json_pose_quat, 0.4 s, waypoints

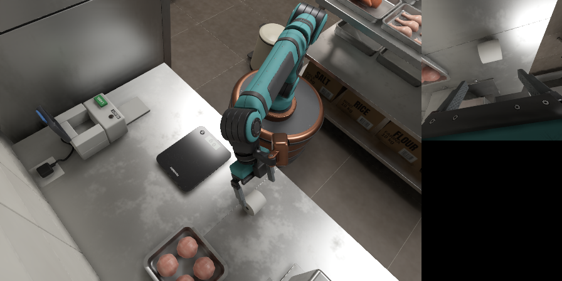R 828 369 134, 2 55 -84, -100 3 0, 110. Camera 1193 446 906, -41 -32 -86, -73 68 10
{"arm": {"position": [0.828, 0.369, 0.134], "rotation": [0.205, -0.666, 0.689, 0.198], "gripper": 0.110}}

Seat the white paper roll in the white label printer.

{"arm": {"position": [0.826, 0.374, 0.116], "rotation": [0.206, -0.665, 0.690, 0.198], "gripper": 0.087}}
